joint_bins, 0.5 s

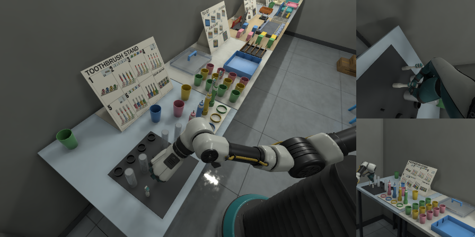R joints 48 -10 62 11 -67 -64, 696 -99 77, 36 -22 -91, 51 86 0, 0, tips 15 35 124, 16 55 125, 7 44 69, -10 40 61, -21 40 55. Torso joints 341. Base. Camera 659 130 643, -2 -65 -76, -100 -6 8

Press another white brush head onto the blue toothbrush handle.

129 127 134 127 121 130 1 128 128 128 128 127 128 128 128 124 128 129 125 128 129 125 128 128 128 128
